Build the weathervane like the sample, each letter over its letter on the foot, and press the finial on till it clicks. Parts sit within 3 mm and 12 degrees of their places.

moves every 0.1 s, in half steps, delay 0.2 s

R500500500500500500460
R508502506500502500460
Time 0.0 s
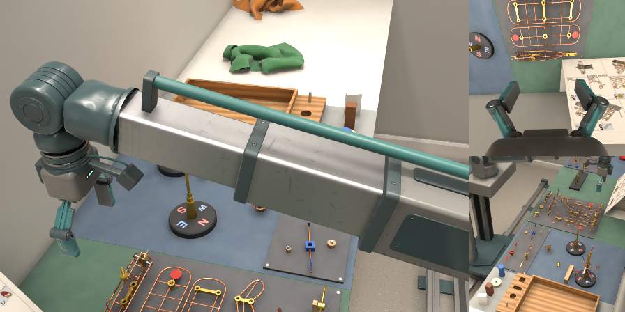C537 R441636388500600500471500404096e464585382

R519504515500508498460
R544506532498518498460
R573510554498528496460
R598514571496536494466
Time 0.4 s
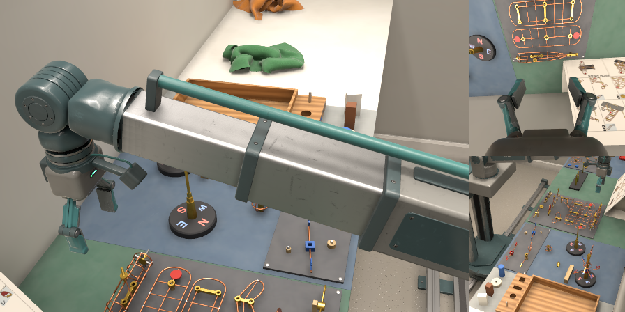C537 R444637391501600500467500406064e467586384

R612516582496542492500
R615520586496544492500
R617524587496546494500
R617528587496546494500
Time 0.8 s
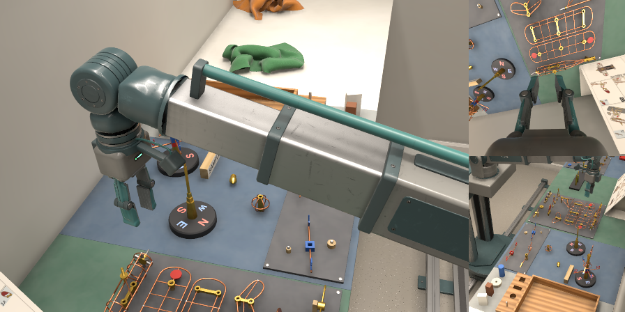C537 R462640405504600497446500416030e482588397

R617534587494546494500
R613540586494544494500
R614544584494544494500
R612548582494542494500
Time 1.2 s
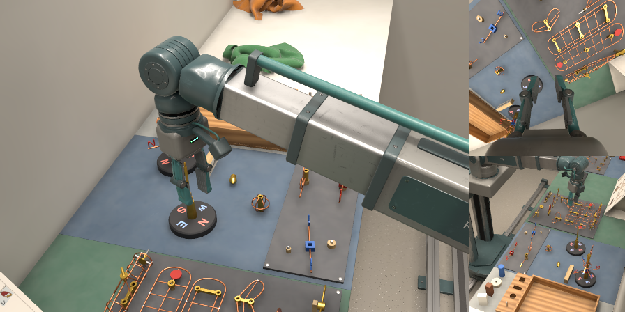C537 R483645420506599492424499435030e500594412

R612550582494542496500
R612552582494542496500
R612552582494544496500
R612552582494544496500
